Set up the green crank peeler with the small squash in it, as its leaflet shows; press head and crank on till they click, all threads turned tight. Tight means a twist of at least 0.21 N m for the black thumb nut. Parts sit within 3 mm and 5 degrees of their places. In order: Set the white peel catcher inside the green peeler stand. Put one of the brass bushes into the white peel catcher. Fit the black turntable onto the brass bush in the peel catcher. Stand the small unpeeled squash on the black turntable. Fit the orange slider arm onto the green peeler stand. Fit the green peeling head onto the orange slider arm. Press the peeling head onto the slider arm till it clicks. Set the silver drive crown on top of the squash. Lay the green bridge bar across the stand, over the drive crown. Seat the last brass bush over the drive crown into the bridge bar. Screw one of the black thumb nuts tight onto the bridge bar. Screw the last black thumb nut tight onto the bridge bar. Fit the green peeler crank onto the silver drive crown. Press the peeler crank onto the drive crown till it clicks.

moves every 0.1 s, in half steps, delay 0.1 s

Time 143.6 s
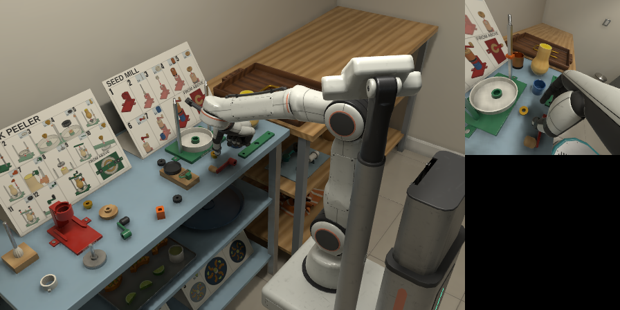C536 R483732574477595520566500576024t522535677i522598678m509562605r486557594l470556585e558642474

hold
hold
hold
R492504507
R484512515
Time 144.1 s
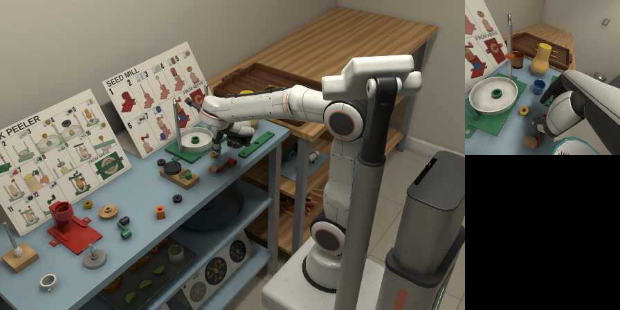C536 R482732574477595520566500575024t522535677i522598678m509562605r486557594l470556585e558642474

R472522524
R468528526
R473530522
R484530515t500504500i500498500
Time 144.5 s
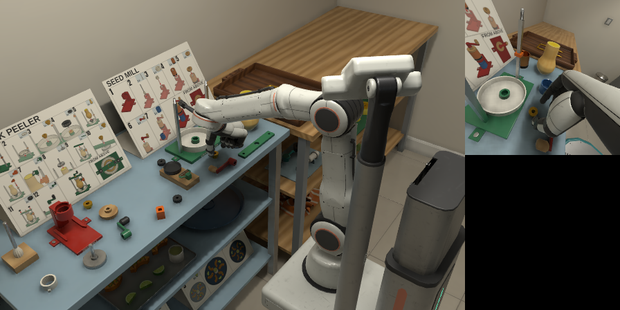C536 R476738579478595520566500575024t522535677i522598678m509562605r486557594l470556585e551643479

R491526508t500506500i500496500
R496522502i499496500
R500512500t499504500i499496500
Rt499504500i499496500
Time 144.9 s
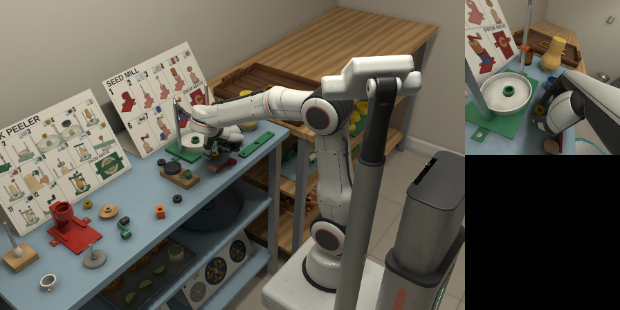C536 R474743581477595520566500575017t522540677i522595678m509562605r486557594l470556585e547643483

Rt500504500i500495500
Rt500504500i500495500
Rt500504500i500495500
Rt500500499i500499500
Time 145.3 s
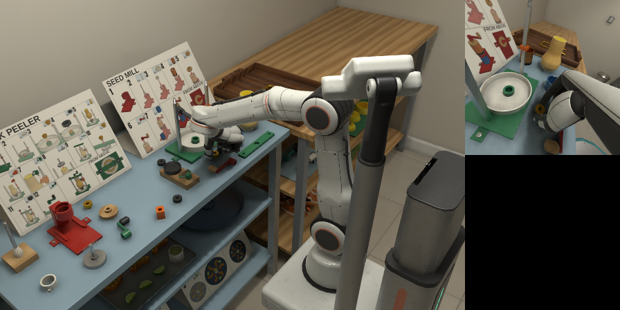C536 R474743581477595520566500575011t521544677i522591678m509562605r486557594l470556585e547643483

Rt501504498i501495498m500500499r500500498l500500499
Rt501509497i502490497m500499495r500500496l501500496
Rt501512497i502488496r500500496
Ri501490497m500500495r500500496l501501496
